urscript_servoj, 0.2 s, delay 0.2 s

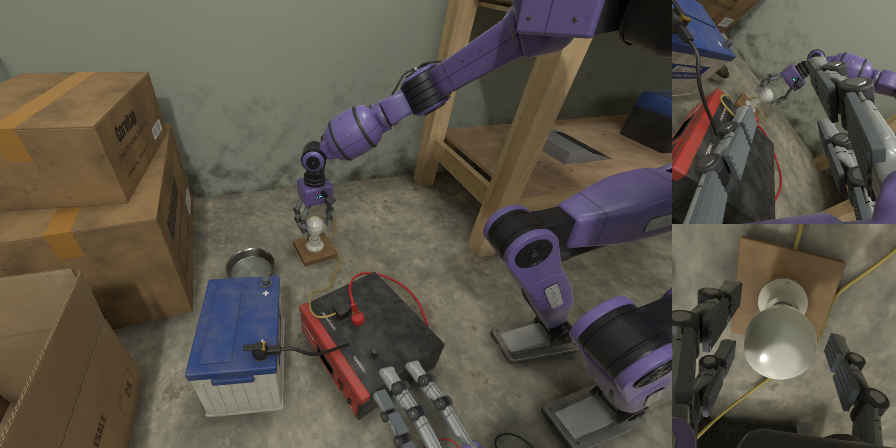R joints 45 60 -15 51 69 -55 63, 508 -581 116, 0 0 -100, -98 -18 0, 79. L joints 38 13 16 83 101 -85 141, 512 61 308, 21 -98 0, -39 -9 91, 52. Torso joints 13. Camera 667 258 806, -21 -75 -63, -97 24 3
servoj([0.7928, 1.0414, -0.2539, 0.8909, 1.2050, -0.9595, 1.1051]) # right
rq_move(97) # right
servoj([0.6561, 0.2197, 0.2877, 1.4515, 1.7689, -1.4865, 2.4560]) # left
rq_move(151) # left
set_torso([0.013])

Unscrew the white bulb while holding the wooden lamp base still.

servoj([0.7935, 1.0406, -0.2525, 0.8883, 1.2078, -0.9602, 1.1033]) # right
rq_move(172) # right
